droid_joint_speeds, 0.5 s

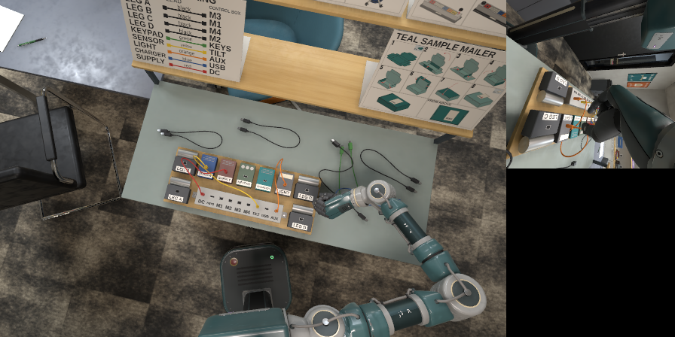R joints 50 86 -75 105 -40 64 26, 385 -268 1039, 45 47 -76, -69 72 3, 11, tips 15 29 124, 15 65 125, 7 44 74, -10 40 66, -22 39 60. Torso joints 847. Base. Camera 338 -42 2155, 16 -1 -99, -12 -99 -1

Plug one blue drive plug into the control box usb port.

[0.10, -0.07, 0.07, -0.28, -0.25, 0.50, 0.17, 0.89, 0.000, 0.000, 0.000, 0.000, 0.000, 0.000, 0.000, 0.000, 0.000, 0.000, 0.000, 0.000, 0.000, 0.000, 0.000, 0.000, 0.000, 0.000, 0.000]
